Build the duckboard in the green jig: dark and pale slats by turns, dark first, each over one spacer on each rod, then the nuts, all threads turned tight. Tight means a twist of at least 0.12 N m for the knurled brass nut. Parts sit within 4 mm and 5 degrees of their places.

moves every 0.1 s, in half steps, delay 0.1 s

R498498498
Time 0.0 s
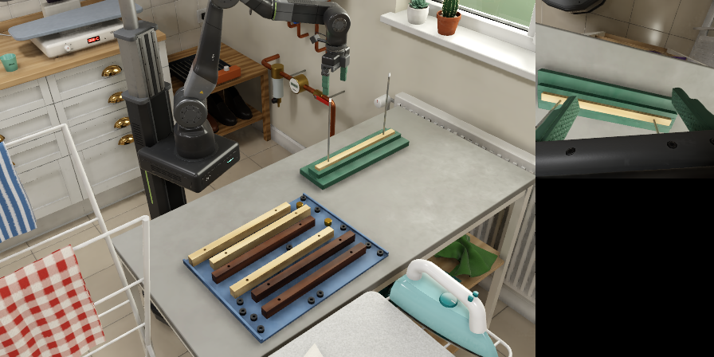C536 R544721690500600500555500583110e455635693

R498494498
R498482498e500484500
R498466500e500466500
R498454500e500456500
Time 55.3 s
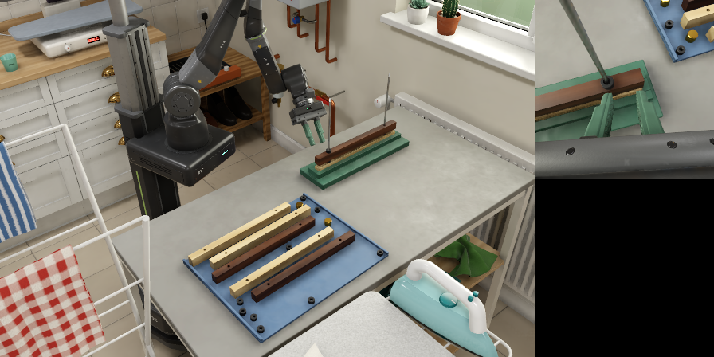C536 R524750643529574440410501457027e477621673

R435510408500520502500
R440510403500520502500
R445508398500522500500
R449510395500524500500
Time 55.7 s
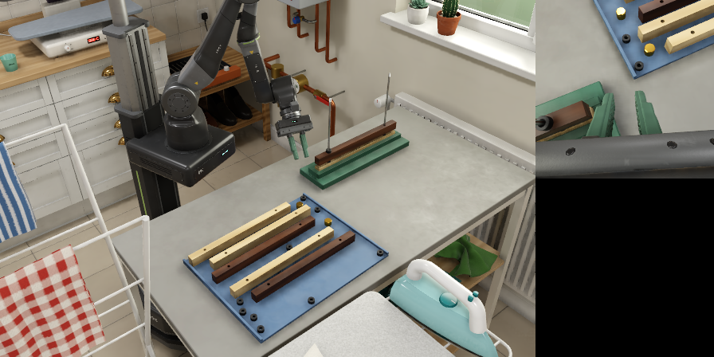C536 R512752625521575437405500469024e477621662

R453508397500524500500
R457508396498526500500
R460508393498526500500
R463508395500526500500
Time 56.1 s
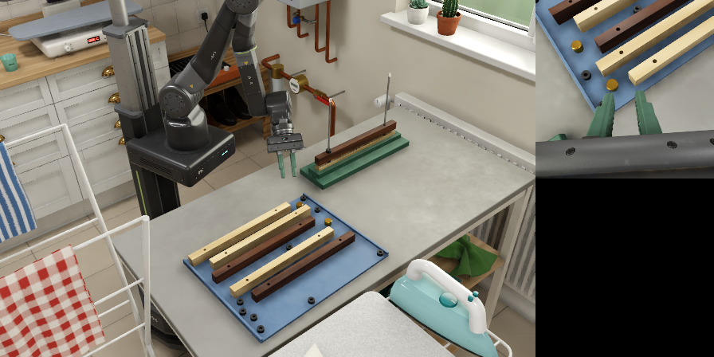C536 R501755600507574434401500489024e476623640

R463506395500528500500
R465506395498528500500
R469508394498528500500
R471506394498528500500
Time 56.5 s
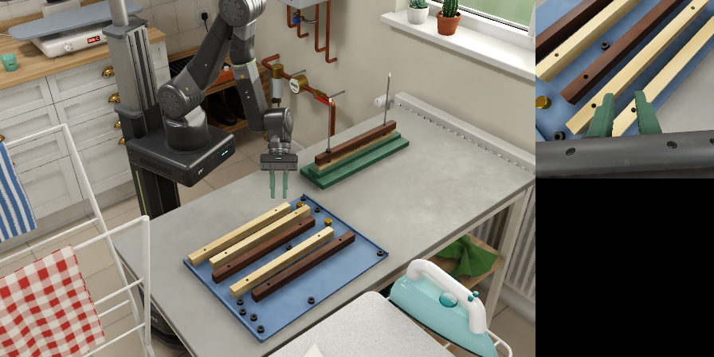C536 R494756580495575434400500507024e474626629

R471506394500528500500
R471506395500528500500
R471508395498528500500
R473506395498528500500
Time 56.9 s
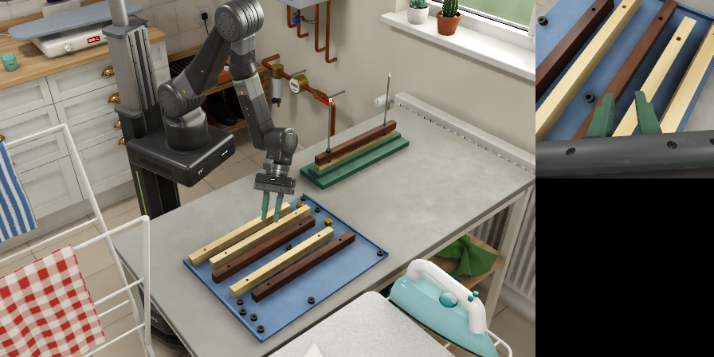C536 R488758556481575436404500528024e472631617

R473506395498526500500
R473506397498524500500
R473506397498524500500
R475506397500524500500
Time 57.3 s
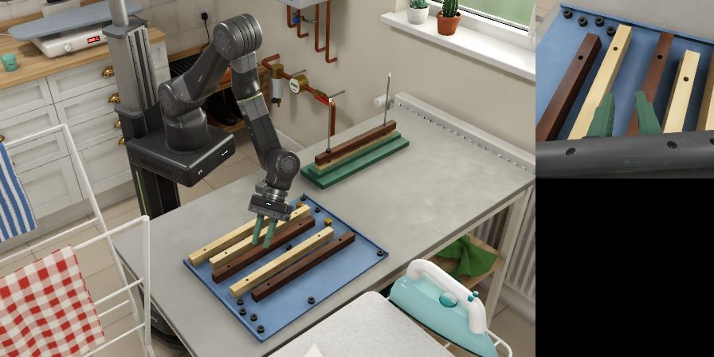C536 R481760530468575442412500548024e471641602

R475506395500522500500
R475506397498520500500
R476506399498518500500
R478506402498514500500
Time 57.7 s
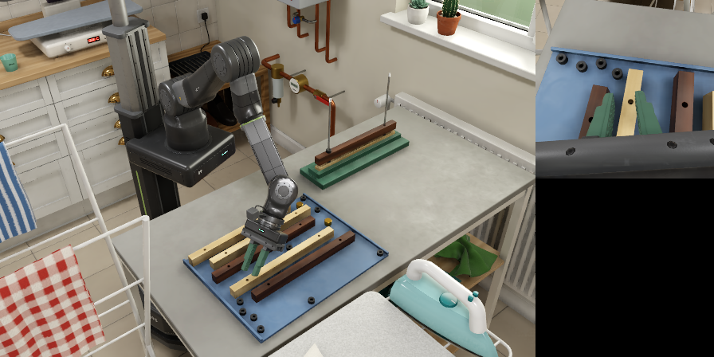C536 R475762507459575448421500562024e469652590

R483508418498510500500
R489512437500508500500
R494516465
R498518486
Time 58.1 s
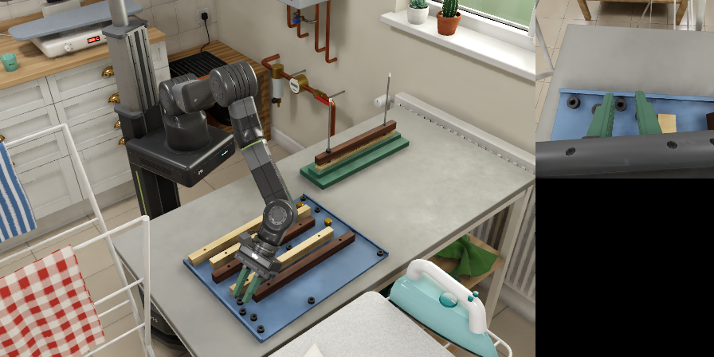C536 R471764491455575451426499567024e468661583

hold
R502502502498500500500
hold
hold
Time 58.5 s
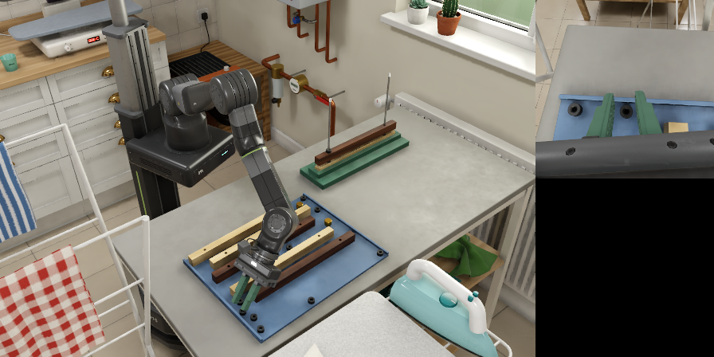C536 R471767489455574451426500568024e468664581

hold
hold
R499496506
hold
R501496506
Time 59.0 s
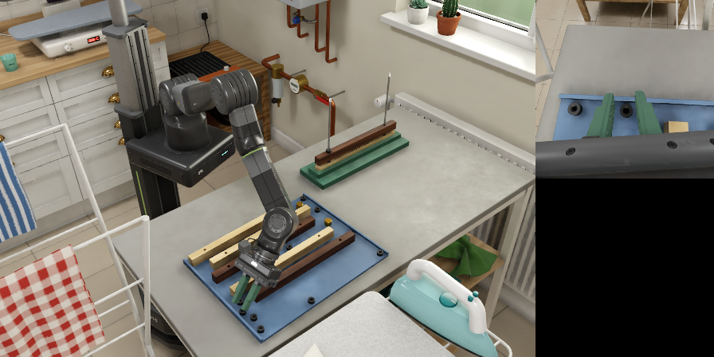C536 R471767490455574451426500568024e469664581

R501498504
hold
hold
R500510502
R500522502
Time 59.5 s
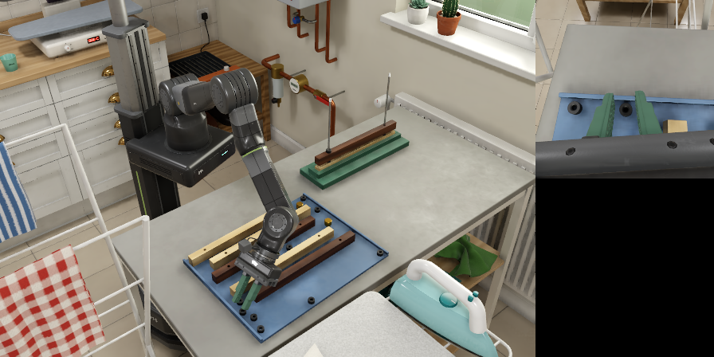C536 R471767490455574451426500568024e469665581

R500528502
R500524502500500498476
R498518502
R498508502500500500500
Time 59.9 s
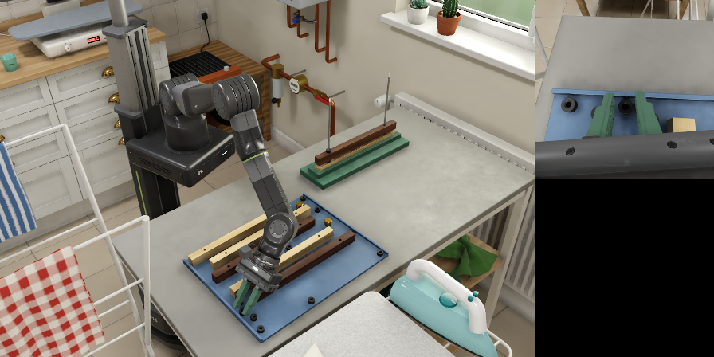C536 R471772490455575451427500568024e469668580

hold
hold
hold
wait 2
R500484502
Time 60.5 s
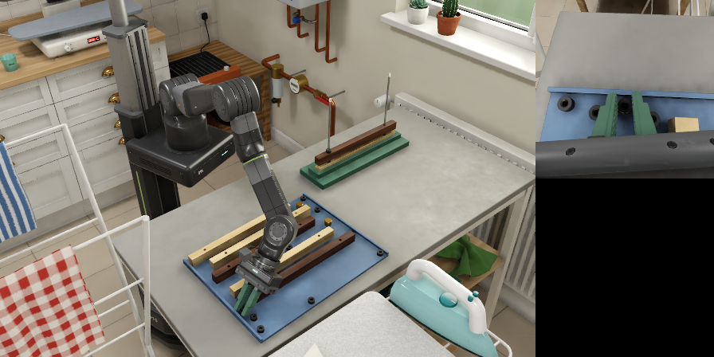C536 R471774490455575451427500568017e469669580

R501468504
R506444513
R513428528500498500500
R530430554500492500500
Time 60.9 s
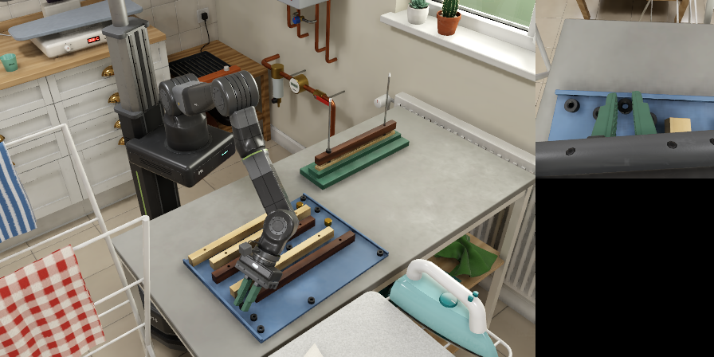C536 R472768491455575451426500568017e469664582

R544446575500490500500
R552458588500488500500
R553462592500486500500
R553462594500484500500
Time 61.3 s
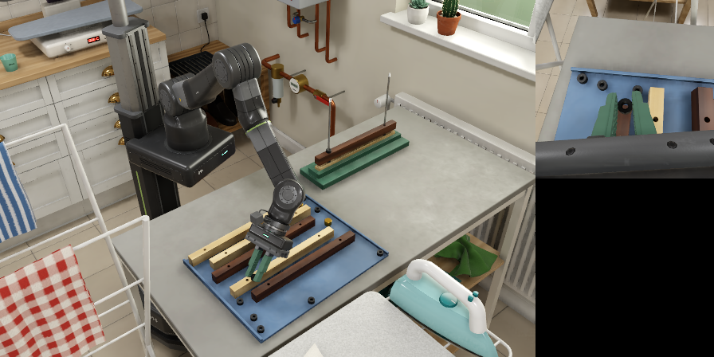C536 R480755505459574448422500562017e471650593

R555462594500484500500
R555464592500482500500
R555464592502482500500
R555464592502480500500
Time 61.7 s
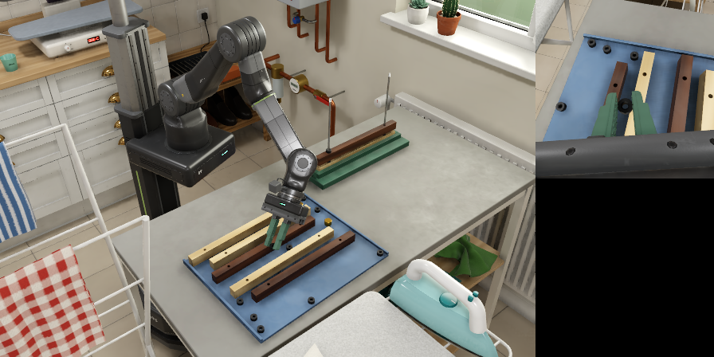C536 R493747525466574442414500552017e474638608

R555462592500480500500
R555462592500478500500
R557464591500478500500
R557464591500478500500
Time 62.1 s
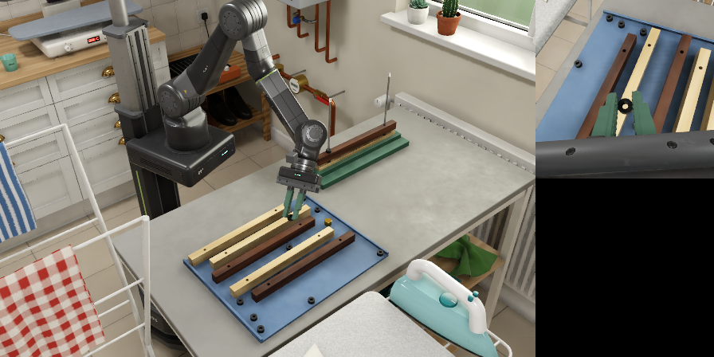C536 R506739547476574437407500536017e474627626

R555464592502478500500
R555462592502476500500
R555464592500476500500
R555464592500476500500
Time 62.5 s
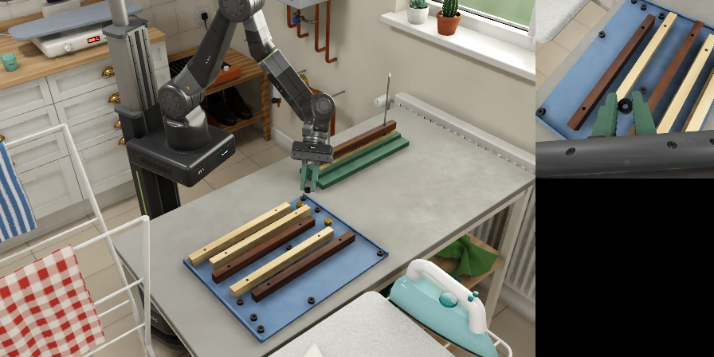C536 R517732564486574435402500521017e473623637

R555464592500476500500
R555464592502476500500
R557464591502476500500
R557464591500474500500
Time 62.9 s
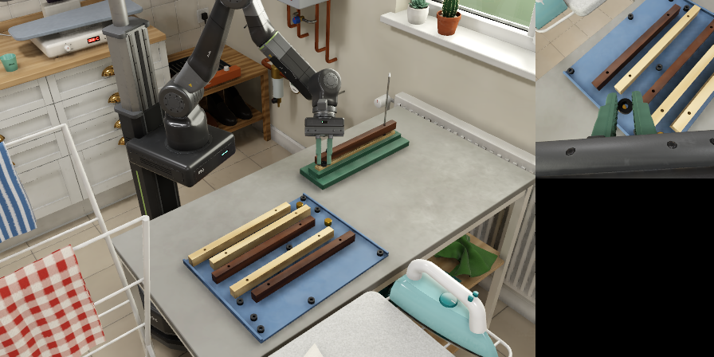C536 R530724584498574433400500503017e470618649

R555464592500474500500
R553464594500476500500
R555466594502478500500
R557468593502476500500
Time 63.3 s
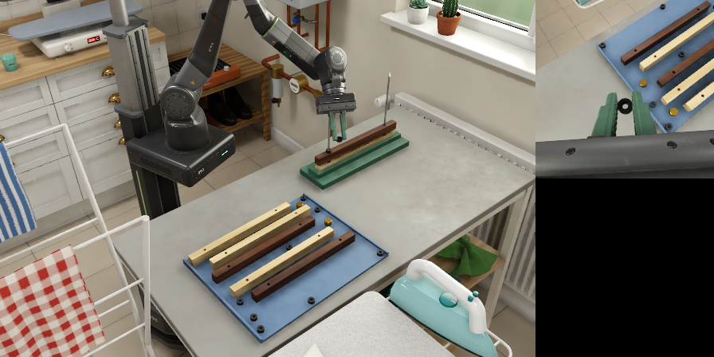C536 R542717604510574434401500485017e468616659

R555468594500476500500
R555468594500478498500
R555470594502478498500
R555472594500480500500
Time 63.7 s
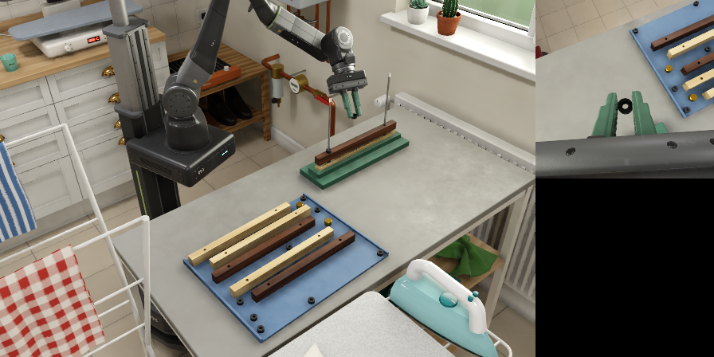C536 R555710625521574436405500468017e467615667

R555474594500480500500
R556476596500480500500
R556474596502480500500
R554476596502482500500
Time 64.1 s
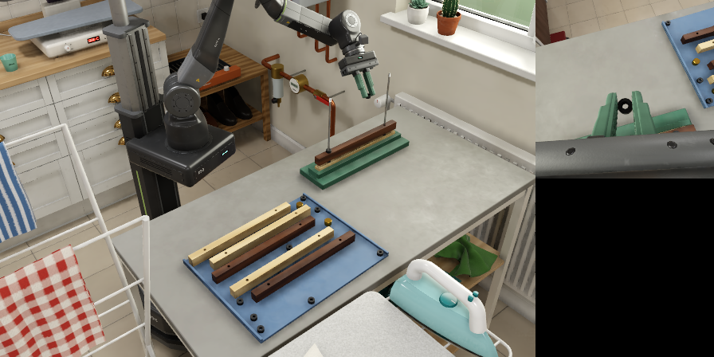C536 R570704648532574441412500452017e471618677

R553478594500484498500
R553482594500486498500
R553486590500488500500
R544490575500490500500
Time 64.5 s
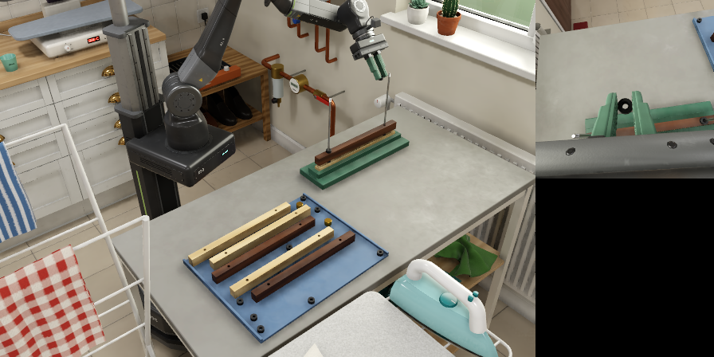C536 R580700666538574445417500444017e475622683

R533496557502492500500
R516504534
R507512515
R501510504
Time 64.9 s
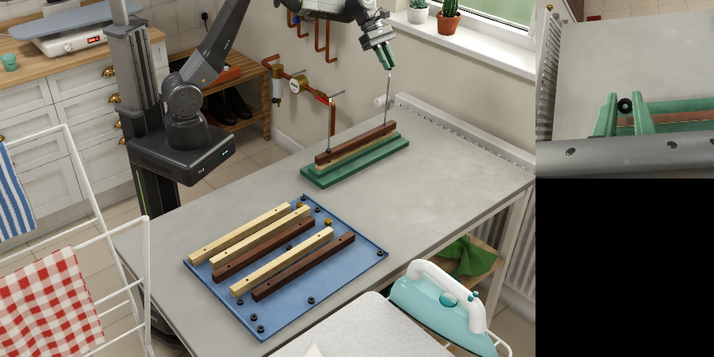C536 R588700680540575447421500439017e481628690

hold
hold
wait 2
R496498499
R495498497
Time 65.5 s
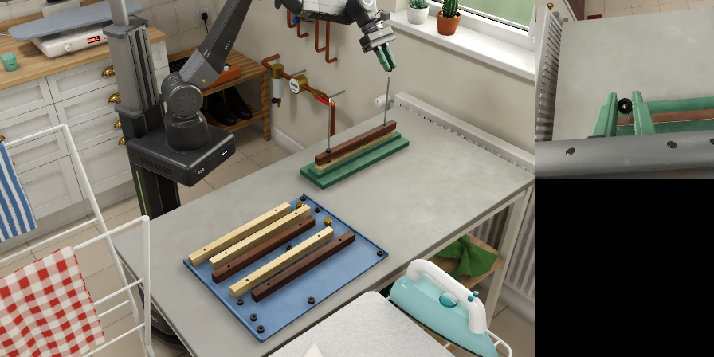C536 R589701680541575447421500439017e481628690

R495498497
hold
hold
R500504498
R499512496
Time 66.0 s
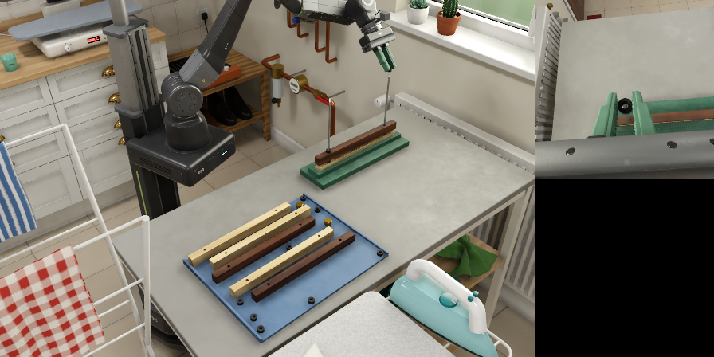C536 R588701680541575447421500439017e481627690

R499522496
R498532498
R498562498
R498586498
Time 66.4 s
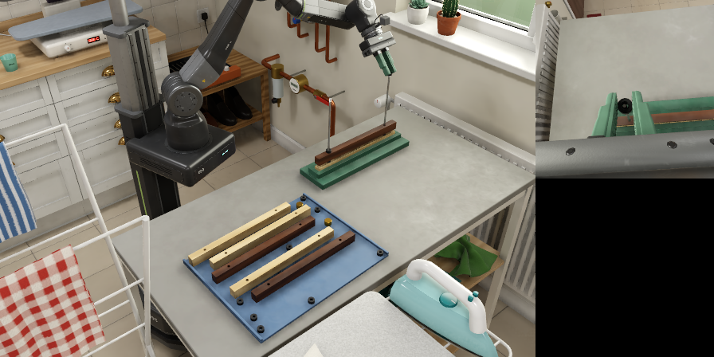C536 R589706679541575447421500439016e482629690

R498600498
R496604501
R498606500
R498602498
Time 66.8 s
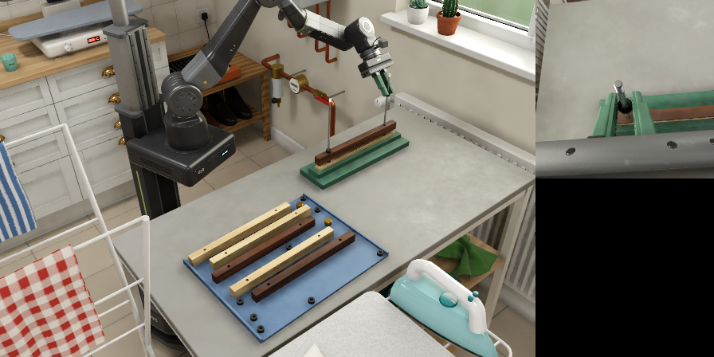C536 R589727679540575447420500439016e489636692

R498594498
R496582499
R496558499
R498534500500498498510
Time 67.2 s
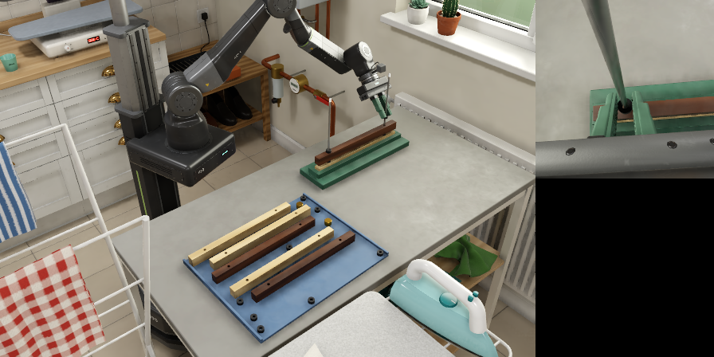C536 R589750679540575447421500439016e498647695

R498516500
R498506500500500500500
R498500498
hold
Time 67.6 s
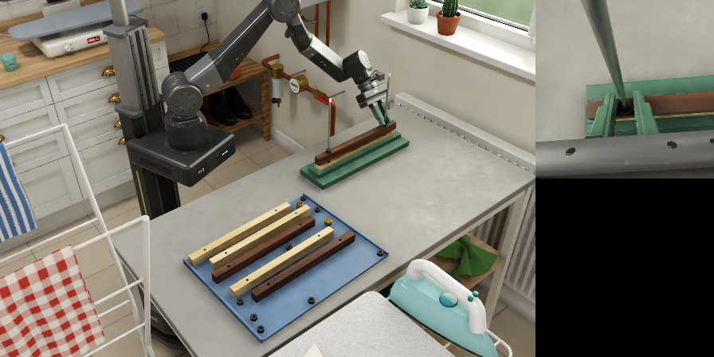C536 R589753679541574447421500439027e499648695

hold
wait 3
R490492510
R480486522
R467482532
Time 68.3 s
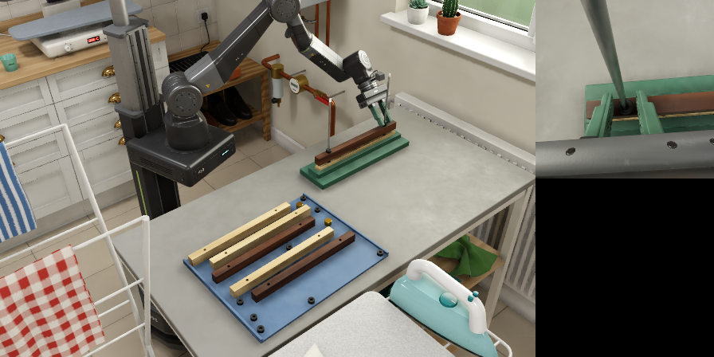C536 R588753680541574447421500439026e499648695

R455480531500502500500
R440484507502506502500
R431490476505510503504
R419496454507514505500
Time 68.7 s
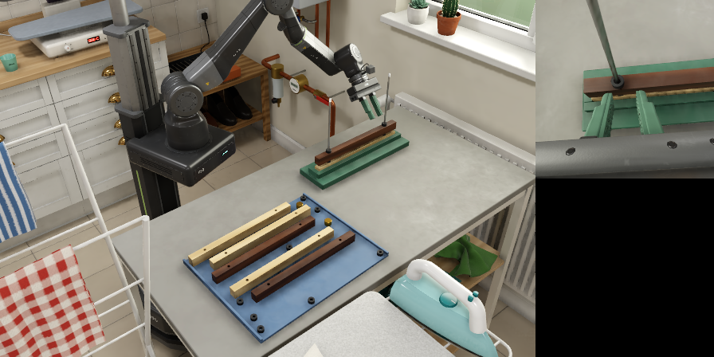C536 R579749685540575447420500440026e493642698

R409500443507518505500
R402500440507520505500
R402500438509522504500
R402500438509524506500
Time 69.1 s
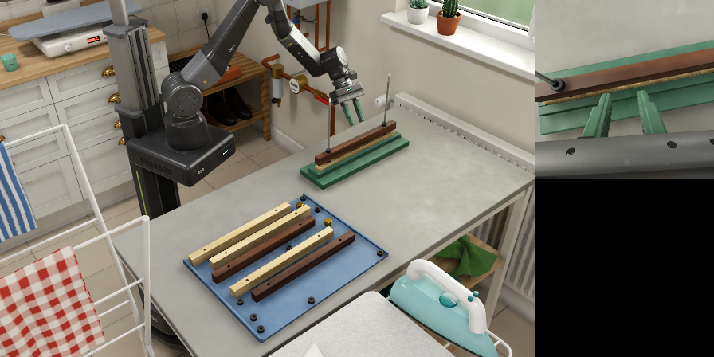C536 R561749674531579446413500450030e486633692

R404500440509524506500
R405500438511526506500
R407500433513526504500
R412502428513528504500
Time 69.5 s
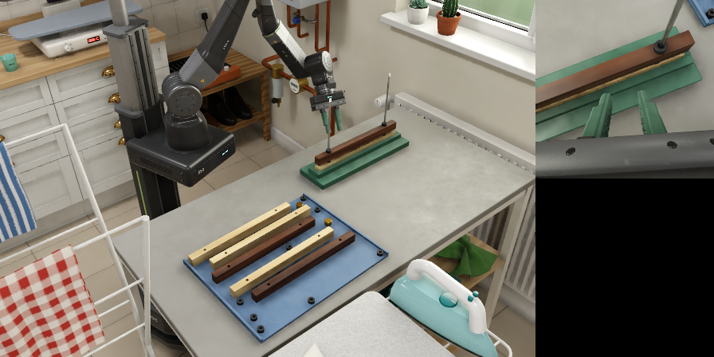C536 R540750661518584448406500467030e479625685

R414502426513530504500
R419504423513530504500
R423504420515530503500
R430506417514530501500
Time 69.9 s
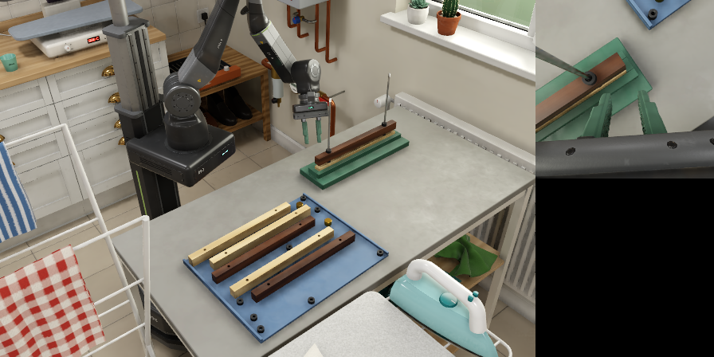C536 R522750645506589454401500488030e473619675

R433506412514530499500
R439506409514530499500
R447508408514530499500
R454508405514530498500
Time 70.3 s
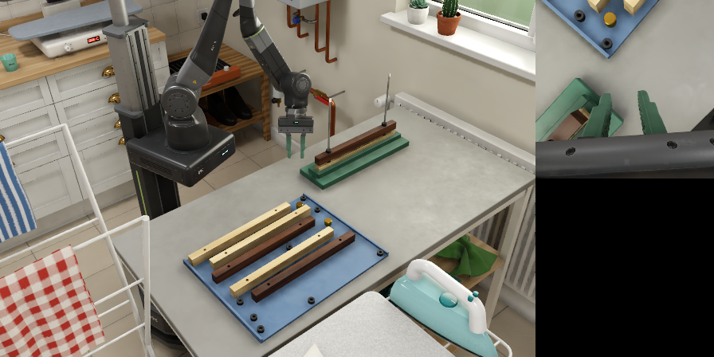C536 R507752626497594465401501510030e469616662

R460508402514532498500
R466510400512530498500
R474510399511530496500
R482510398511528496500
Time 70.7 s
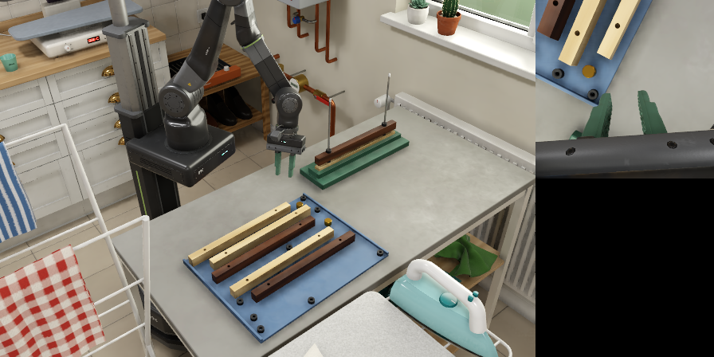C536 R499754605492597477406500533030e468617646

R487512395511528494500
R491514394509528494500
R497512395509526494500
R502512396509524494500
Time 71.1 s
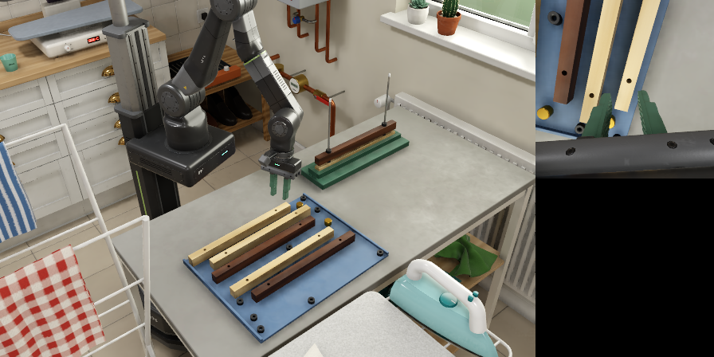C536 R496757583492599487415500552030e468622630

R506512395507524493500
R508512397507522493500
R508512397507520493500
R508512397505518495500
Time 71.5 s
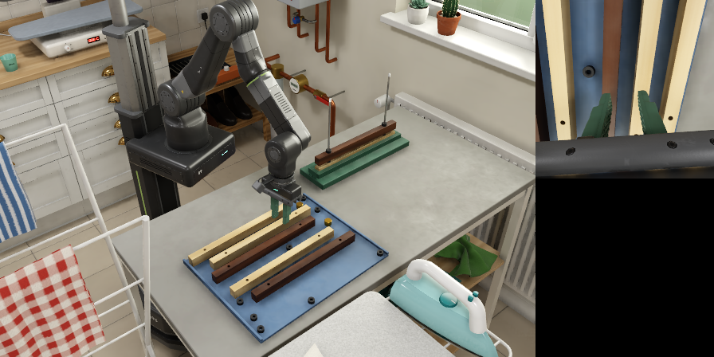C536 R497760560496600495425500567030e469630614

R507512401505516495500
R506514418503512495500
R505516438501510496500
R504518465
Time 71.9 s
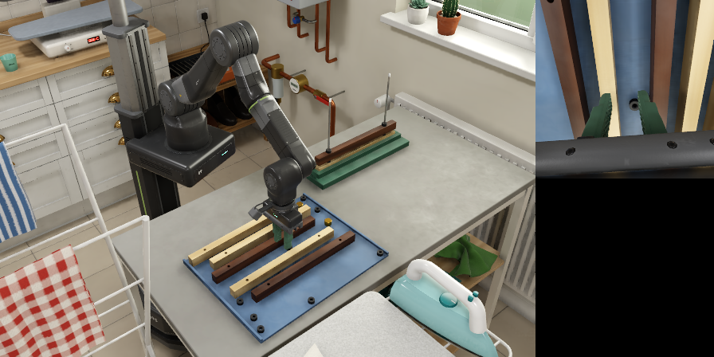C536 R498763539499600500434499575030e469641600

R501518486
R500510498
hold
hold
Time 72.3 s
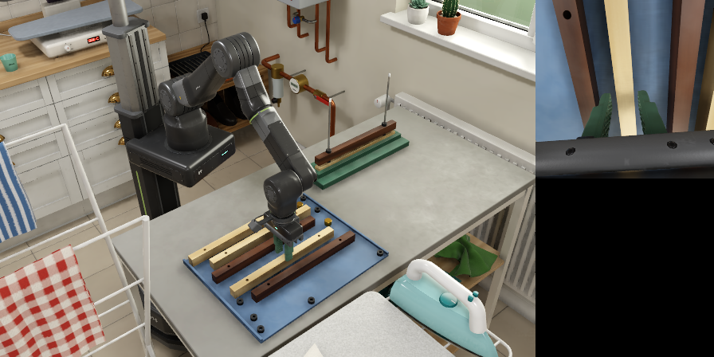C536 R499767534500600500436500576030e470646596

hold
hold
R503498506
hold
hold
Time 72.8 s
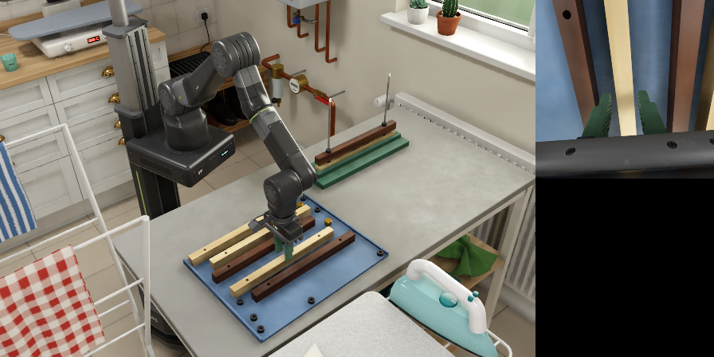C536 R499767534500600500436500576030e470646596

hold
R498512502
R498524502
R500532502
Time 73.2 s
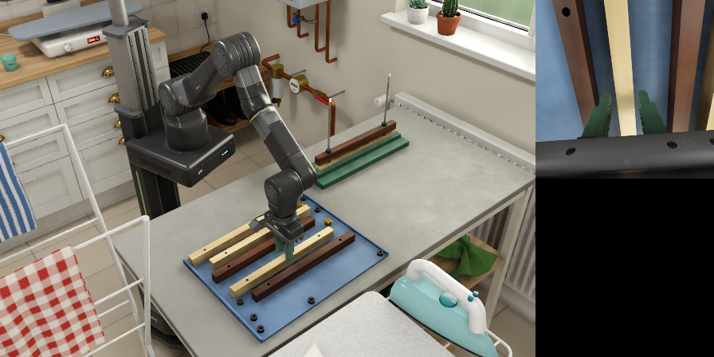C536 R499768534500600500436500576030e470646596

R500528502500500500469
R500518502
R498508502
R498502502
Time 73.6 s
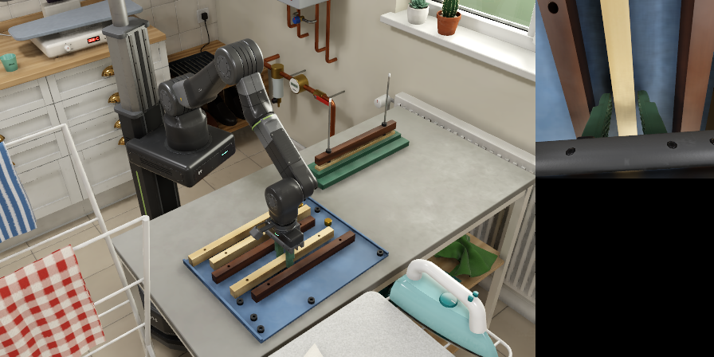C536 R499774534500600500436500576030e472650594

hold
hold
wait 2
R498486502
R501468504
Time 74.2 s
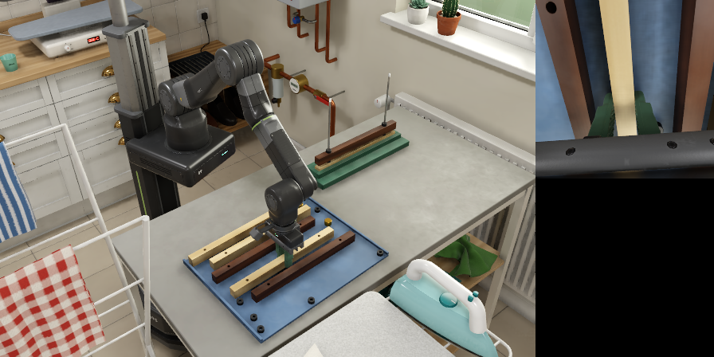C536 R499774534500600500436500576021e472650594

R504440509
R508420523
R521416547
R533426571
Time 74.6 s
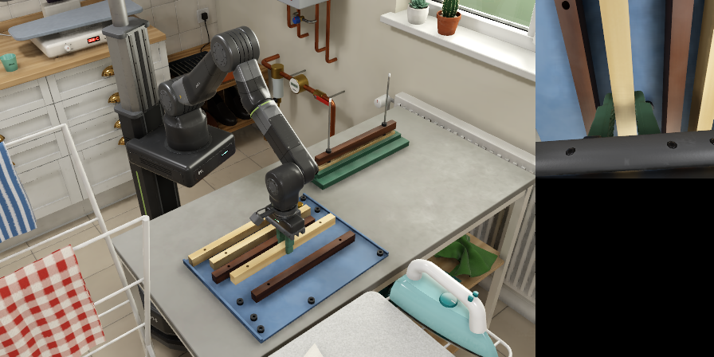C536 R501761537500600500436500576021e470643599

R542434584
R542436588500502500500
R540438588
R540438588
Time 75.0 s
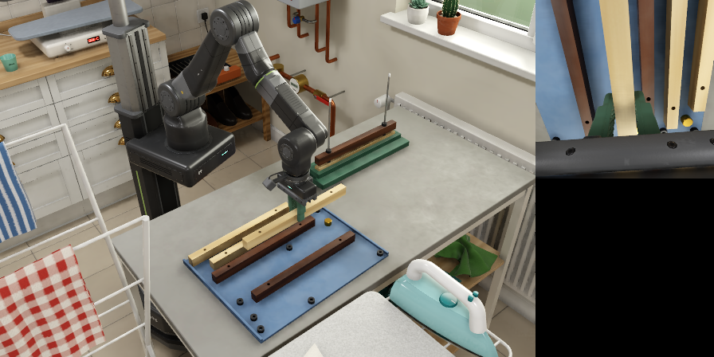C536 R510747555500600500436500577021e469631613

R542438588
R542438588500500502500
R540438588
R540440588500502500500
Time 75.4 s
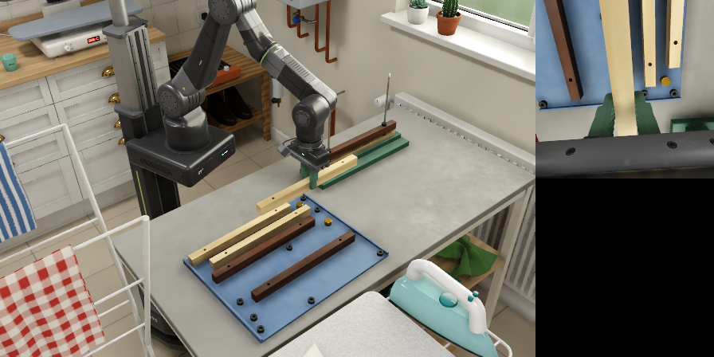C536 R519734574499600499436500577021e467623628

R542442588
R543444590
R543446592500500500500
R543448592
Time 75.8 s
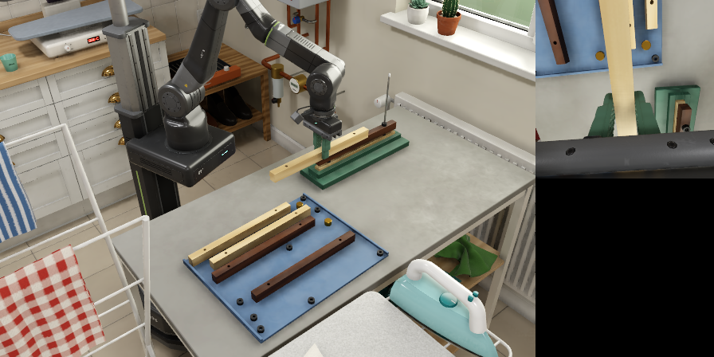C536 R529721596499600499437500578021e464616643

R543450592498502498500
R543452592
R543454594
R546458595500500500500
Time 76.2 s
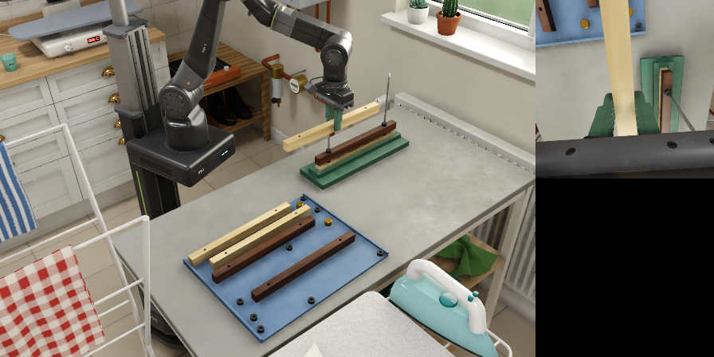C536 R538711613500600497438502579021e463614651

R546462597
R546464597500502498500
R546468597
R546472597498500498500
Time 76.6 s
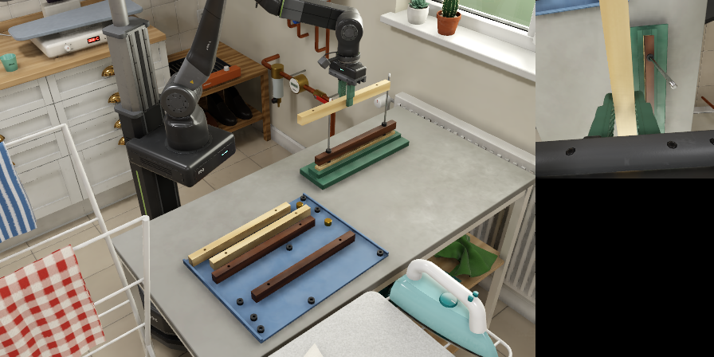C536 R548704634500600496439503579021e464614659

R546476595
R541478592
R535486579
R527494562
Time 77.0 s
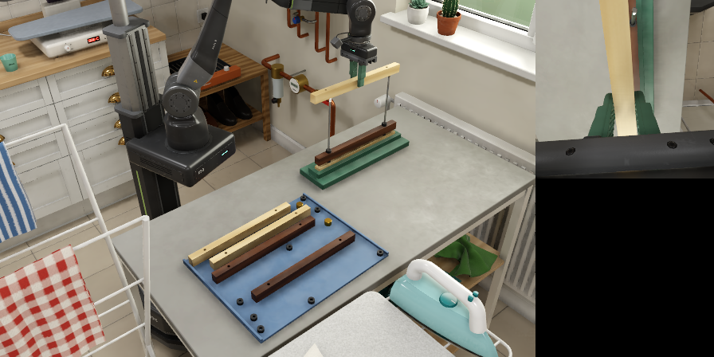C536 R559699654500600495439504579021e469616667

R515504536
R505512515500500498500
R501508504
hold
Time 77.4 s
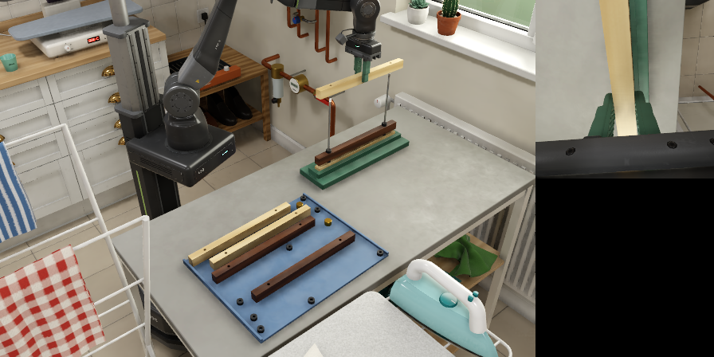C536 R562701662501600495439505579021e472618671

hold
R496498499
hold
R496500499
R496504501
R498508500
